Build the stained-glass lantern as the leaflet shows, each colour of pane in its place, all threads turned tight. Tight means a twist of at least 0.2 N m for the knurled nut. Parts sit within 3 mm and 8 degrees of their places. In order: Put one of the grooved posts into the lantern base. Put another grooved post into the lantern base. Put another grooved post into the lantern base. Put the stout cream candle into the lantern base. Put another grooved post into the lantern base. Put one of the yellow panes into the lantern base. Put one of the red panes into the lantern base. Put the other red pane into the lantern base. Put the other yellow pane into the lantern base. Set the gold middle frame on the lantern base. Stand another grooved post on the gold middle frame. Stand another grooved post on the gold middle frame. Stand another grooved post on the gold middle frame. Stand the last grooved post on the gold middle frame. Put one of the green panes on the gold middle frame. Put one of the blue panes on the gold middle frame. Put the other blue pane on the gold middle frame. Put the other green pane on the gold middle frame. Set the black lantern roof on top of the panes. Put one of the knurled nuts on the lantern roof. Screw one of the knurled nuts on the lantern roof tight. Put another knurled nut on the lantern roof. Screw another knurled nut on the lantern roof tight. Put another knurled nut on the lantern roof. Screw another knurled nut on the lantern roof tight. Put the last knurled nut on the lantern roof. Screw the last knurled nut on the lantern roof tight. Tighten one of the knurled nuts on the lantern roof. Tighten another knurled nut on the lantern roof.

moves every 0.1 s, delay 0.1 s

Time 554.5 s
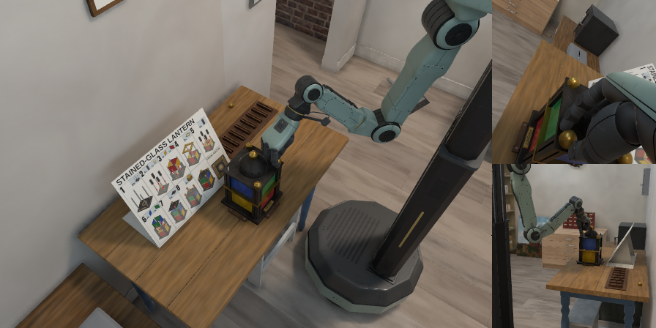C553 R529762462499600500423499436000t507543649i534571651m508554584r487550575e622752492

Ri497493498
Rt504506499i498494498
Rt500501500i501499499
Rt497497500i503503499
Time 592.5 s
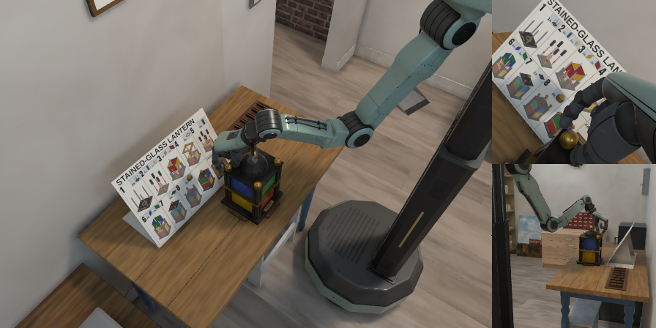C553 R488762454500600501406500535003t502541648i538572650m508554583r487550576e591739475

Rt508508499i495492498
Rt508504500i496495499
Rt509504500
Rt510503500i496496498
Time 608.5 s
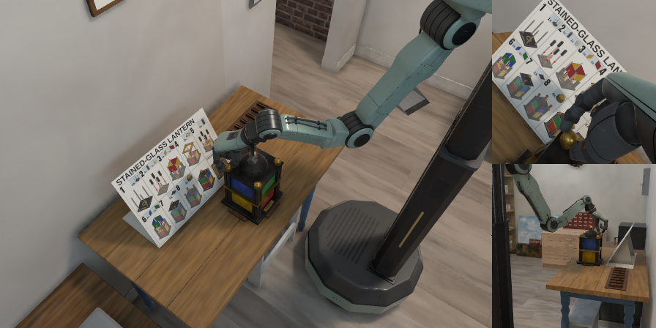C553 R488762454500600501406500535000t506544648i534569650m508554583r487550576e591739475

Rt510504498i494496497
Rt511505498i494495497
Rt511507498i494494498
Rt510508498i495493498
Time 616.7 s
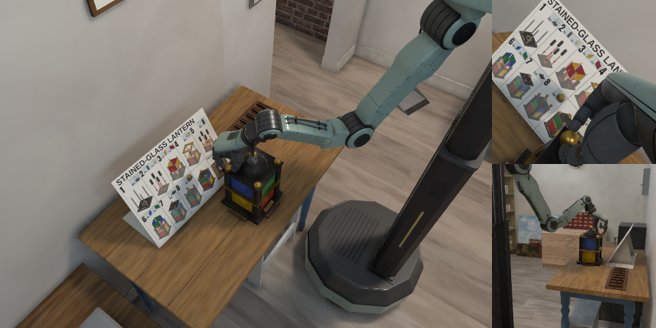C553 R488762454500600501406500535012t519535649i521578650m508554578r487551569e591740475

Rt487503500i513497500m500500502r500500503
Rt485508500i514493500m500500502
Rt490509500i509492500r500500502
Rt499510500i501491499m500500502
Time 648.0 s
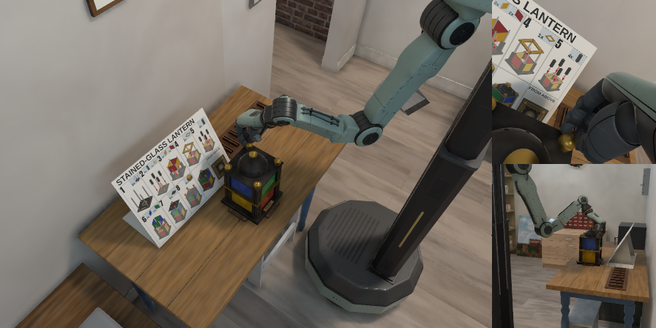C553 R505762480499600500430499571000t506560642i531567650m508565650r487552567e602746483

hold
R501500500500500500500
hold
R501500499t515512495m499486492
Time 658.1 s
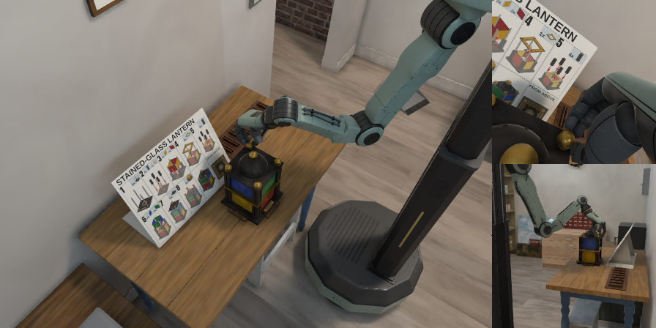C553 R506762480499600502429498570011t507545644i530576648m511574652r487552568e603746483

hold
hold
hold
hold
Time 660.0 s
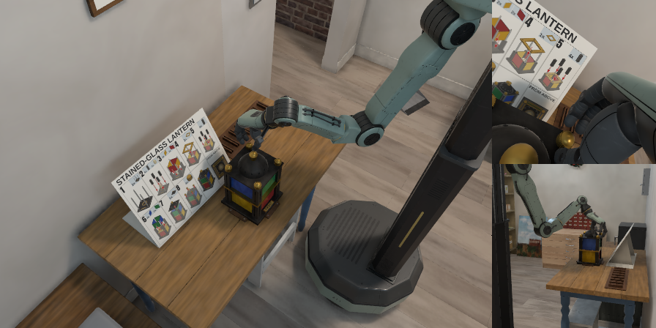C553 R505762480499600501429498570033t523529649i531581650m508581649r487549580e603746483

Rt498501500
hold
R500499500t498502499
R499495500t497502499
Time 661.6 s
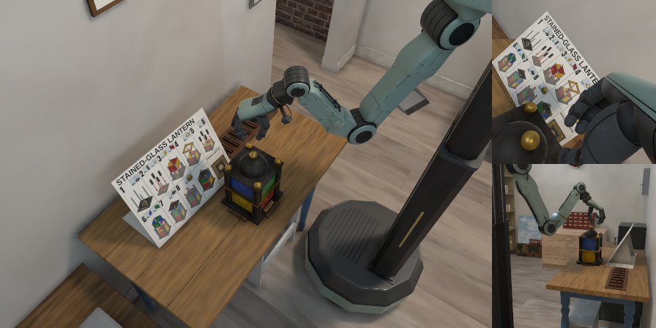C553 R507740468500600500401500515031t519531648i531581650m508581649r487549580e596743483

R503498479500483500500
R503501477500482500500
R503504476499482500500
R504506476499483499500
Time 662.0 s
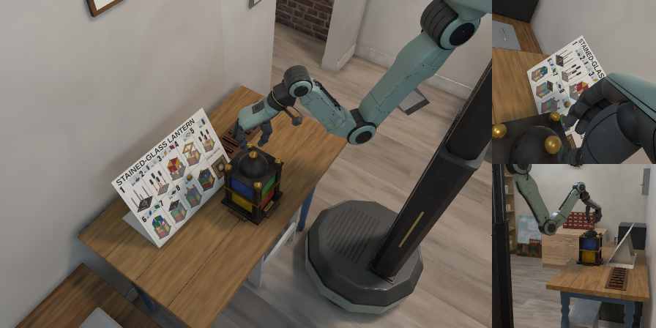C553 R508739458500600501401500487031t519531648i531581650m508581649r487549580e596743482

R504507477499483499500
R503508478499482500500
R503511479499482500500
R503513481499483500500
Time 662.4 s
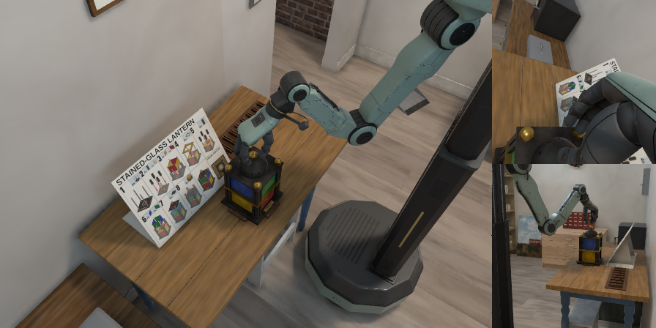C553 R510743448500600500408501461031t519531648i531581650m508581649r487549580e596743481

R503515482499483500500
R503516483499482500500
R503518485499483500500
R502518488499484500500
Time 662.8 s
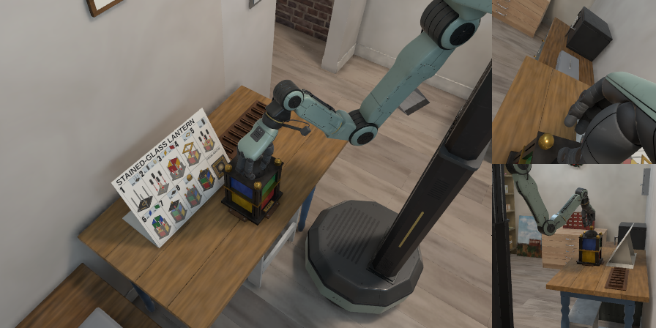C553 R511749440500600500422500437031t519531648i531581650m508581649r487549580e597743482

R502517491499486499500
R501512494500491500500
R500507497500495500500
hold
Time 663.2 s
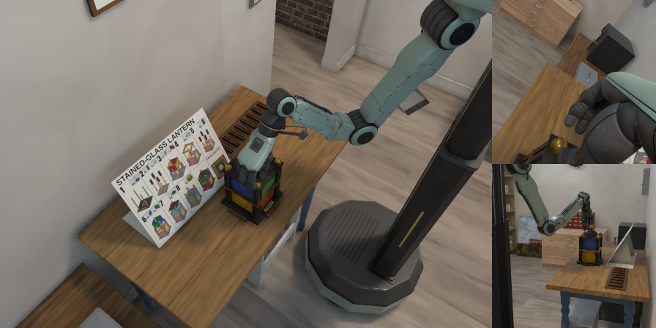C553 R512756436501600500435501424031t519531648i531581650m508581649r487549580e597744482

hold
R501503501
R502508502500500501500
R502511501
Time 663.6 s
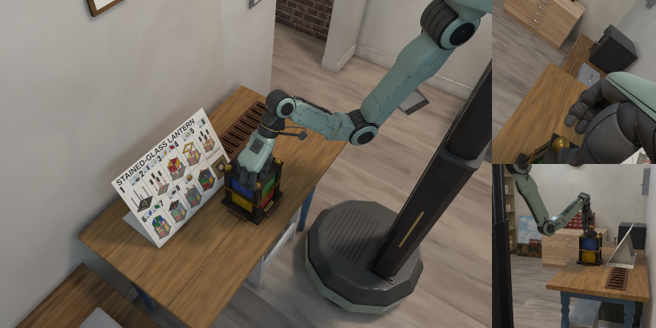C553 R512757436501600500435501424031t519531648i531581650m508581649r487549580e597744482

R501511501
R501510501
R501508500
R500505500
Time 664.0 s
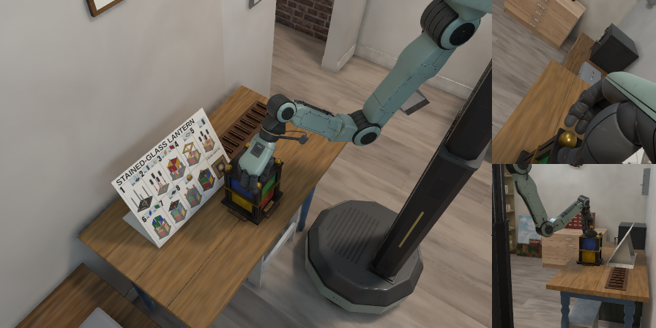C553 R512762436500600500436500424031t519531648i531581650m508581649r487549580e600745483

hold
R500501500
Ri500499500m500499500
Rt500503500i500495500m500496500
hold
Rt500504500i500495500m500496500
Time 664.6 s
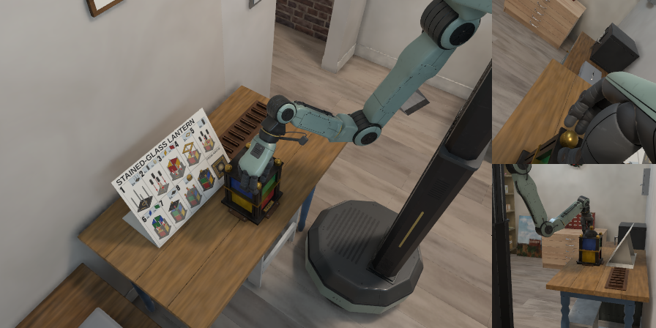C553 R512762436500600500436500424029t519532648i531579650m508580649r487549580e601745483

Rt500504500i500495500m500496500
Rt500504500i500495500m500496500
Rt500504500i500495500m500496500
Rt500502500i500500499m500496500
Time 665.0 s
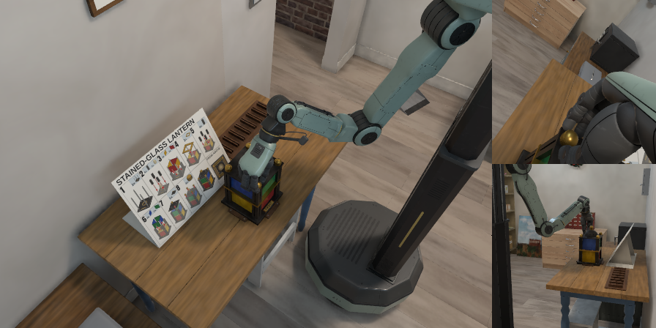C553 R512762436500600500436500424020t519535649i531573650m508575649r487549580e601745483

Rt500505499i499497499m500499500
Rt501515496i498492497m499495497r500500497
Rt503524492i498487496m499490495r500500496
Rt503527490i498486495m499489494
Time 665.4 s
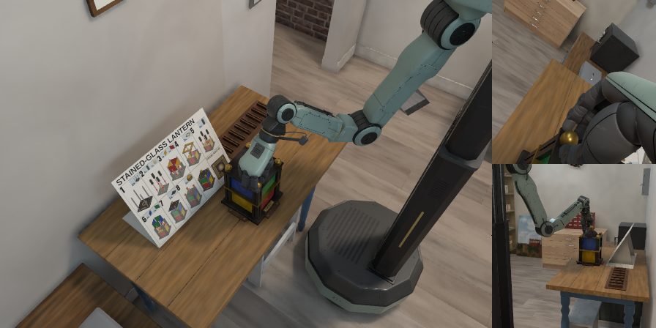C553 R512762436500600500436500424017t519536648i530572650m508572649r487549578e601745483

R499501500499503500500t503528490i498485495m500489495r500500497
R499501499500516500500r500500497
R499501499500531500500r500500497
R499501499500537501500t504529490m499488495r500500497
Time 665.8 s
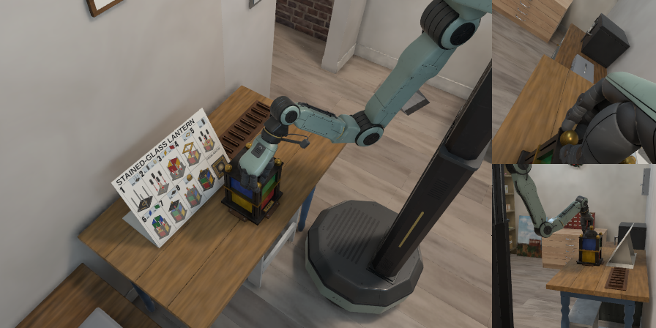C553 R513762436501600500423500436017t517536648i532570650m509572649r487549574e603746483

R499501500500538501500r500501497
R499501501500538500500i497487495r500501497
R498501502501538500500m499486495r500501497
R499501502501538500500t512528491i496488496r500501497
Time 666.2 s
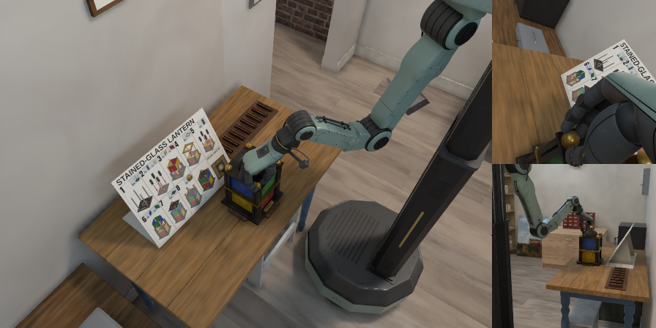C553 R512762436500600499401500488014t510537647i532568649m508573649r487550570e609748479

R500501501500538500500
R500501501500526499500t511523493r500502499
R500501502501510499500
Rt512523492m499487494
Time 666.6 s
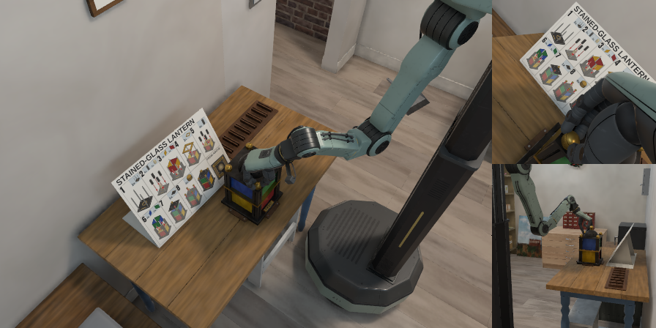C553 R512762436499600499405500532009t510542646i531568650m508572650r487552567e607746473

Rt511523492m499488494
R500500501500500500500
hold
hold
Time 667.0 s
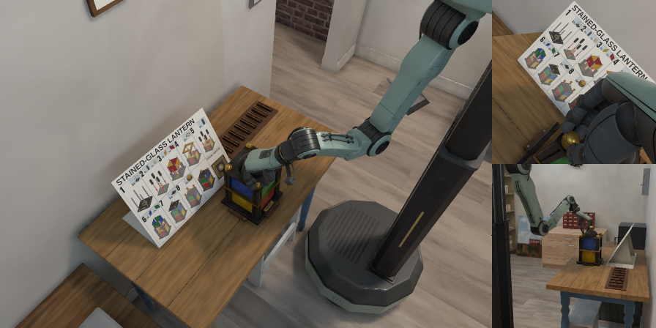C553 R512762436499600500405499533009t510542647i531568650m508572650r487552567e606746472

hold
R500500500500500500500
hold
hold
hold
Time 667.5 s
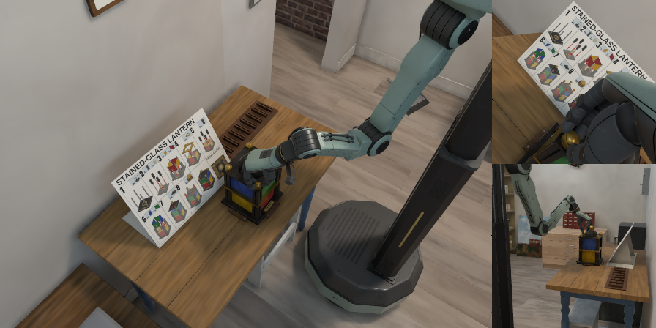C553 R512762436499600499405499532011t510540647i531568650m507573650r487552567e607746472

hold
Rt507514496i498493497m500492497
Rt501502500i500499500m500499500
Rt501500500i500501500m500501500
Rt501500500
Ri500501500
Rt501500500m500501500
Rt501497500i500504500m500504500
Rt506494501i499512500m500507500r500498505
Rt508495501i499513499r500497508
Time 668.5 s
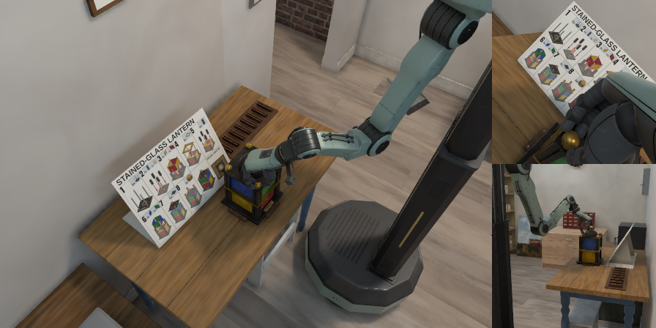C553 R512762436499600499405499533019t509536647i532572650m507576650r487552568e607746472

Rt507497501i499508499m501503500r500497508
Rt505500501i500501500r500499506
Ri500498501r500499504
hold
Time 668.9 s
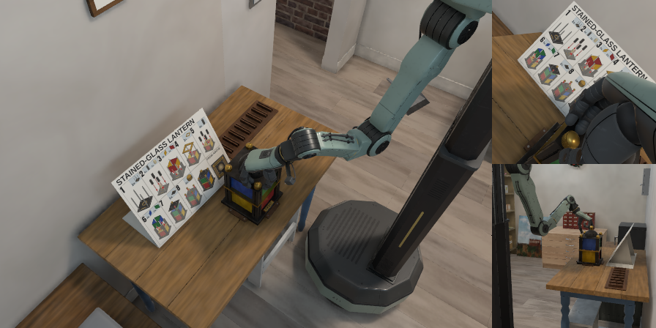C553 R512762436499600500405499533032t518531649i531583649m508581650r487549577e607746472

Rt501500500
Rr500500501
hold
Ri500499500m500499500
R500498501i500499499
R500493502500500499500
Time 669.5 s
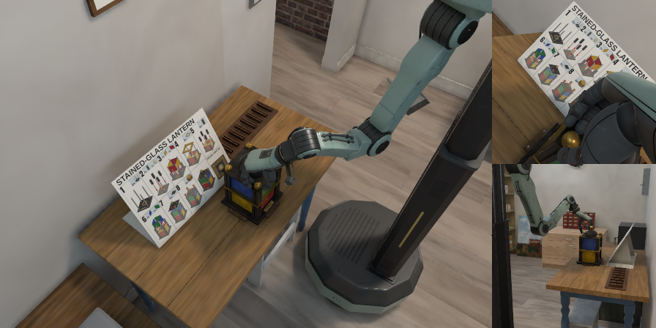C553 R512762436499600500405499533030t519532649i531581650m508581650r487548580e607746472

R498485503500499499500
R493476506500497499500
R484475512500495499500
R470484522500494499500
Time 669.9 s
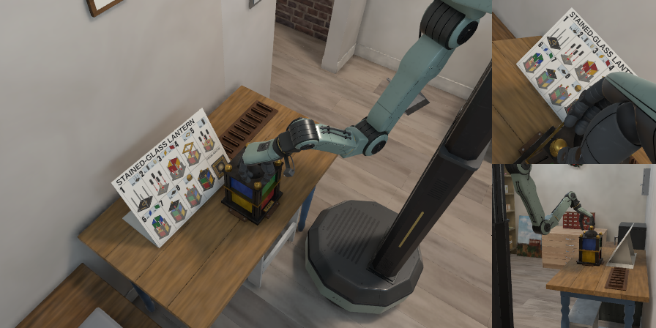C553 R510754438500600499404500529030t519532649i531580649m508581650r487548580e603744471

R461493529500494499500
R459496530500495500500
R465500527500495500500
R475508520500495500500
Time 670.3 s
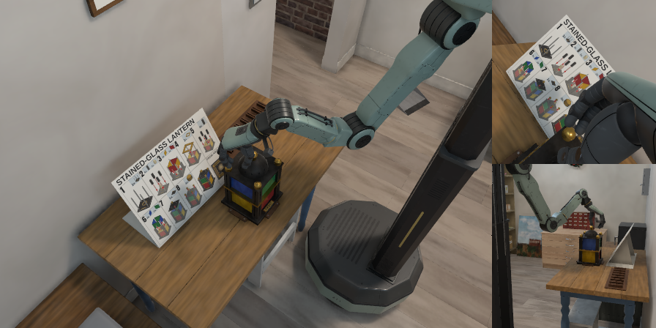C553 R494751450502600500402502521030t519532649i531580649m508581650r487548580e592740474

R485513512500496501500
R493512505
R499509501500499501500
hold
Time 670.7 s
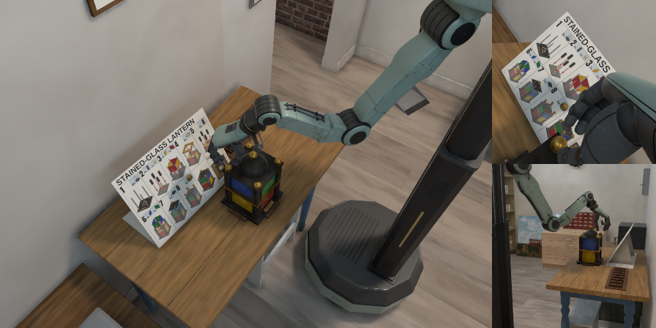C553 R488756455502600500401502516030t519532649i531580649m508581650r487548580e589739477

hold
R500500500
R500501500
R500502499
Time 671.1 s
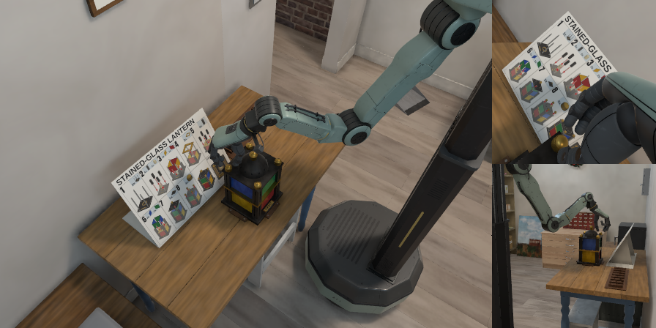C553 R488756454501600500401501516030t519532649i531580649m508581650r487548580e590739478

R500505498
R500509498500500501500
R501511499
R501511499500501501500
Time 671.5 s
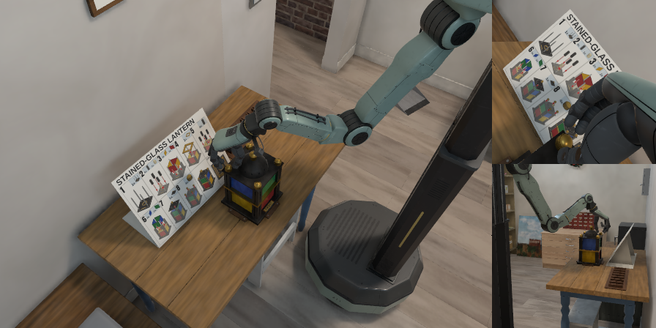C553 R488759454501600500401501516030t519532649i531580649m508581650r487548580e591740478

R500509500
R500506500
R500503500
Rt500502500m500498500
Rt500506500i500497501m500495500
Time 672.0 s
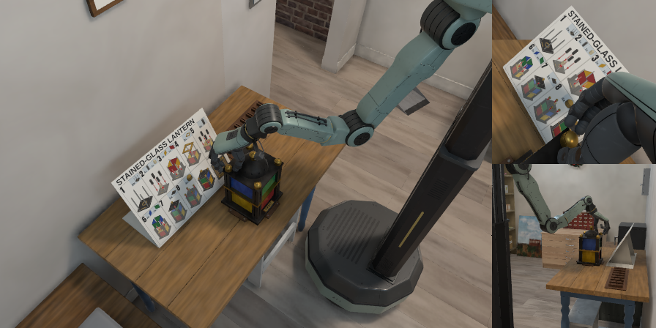C553 R488762454500600500401500517030t519532649i531580649m508581650r487548580e592741478

Rm500495500
Rt500506500i500496500m500494500
Rt500507500i500494500m500495500
Ri500494500m500499500
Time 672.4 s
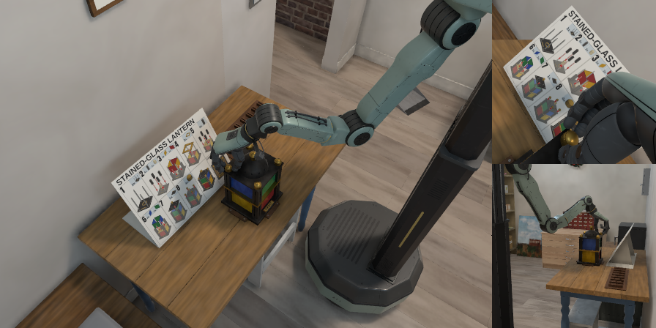C553 R488762453500600500401500517022t519535649i531577650m508575650r487548580e592741478

Rt501502499i500494500
Ri500493500
Rt501514496i499495498m499493497r500500499
Rt502526493i498491496m499489496r500500497
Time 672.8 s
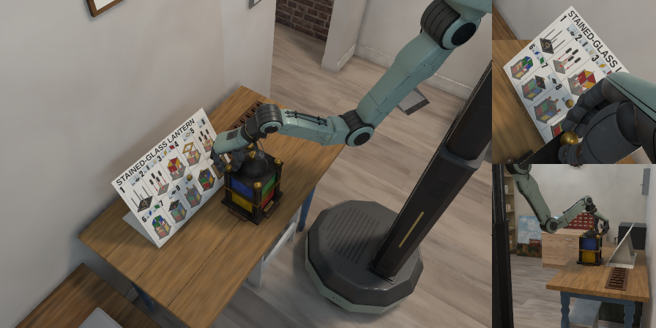C553 R488762454500600500401500517020t519534650i531571651m508575650r487548580e592740478

Rt504535488i497487494m499486494r500500496
R500503501500506500500r500500496
R499503501500513500500r500500496
R499502501501516500500r500500497
